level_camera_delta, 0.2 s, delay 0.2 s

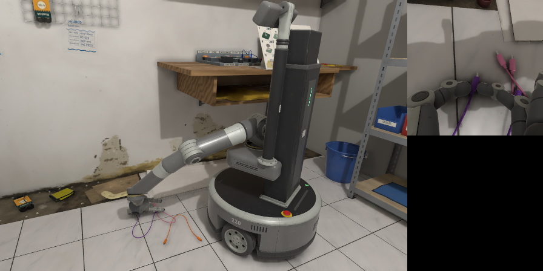R -348 976 1317, -5 82 57, 95 -14 29, 9, tips 0 -20 158, 30 121 161, 0 13 160, -30 125 157. Base. Camera 985, 1 34 94, 100 -3 0

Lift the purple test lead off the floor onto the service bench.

R503503501500500499491t500504499i500504497m500492497r500499501 B500500500
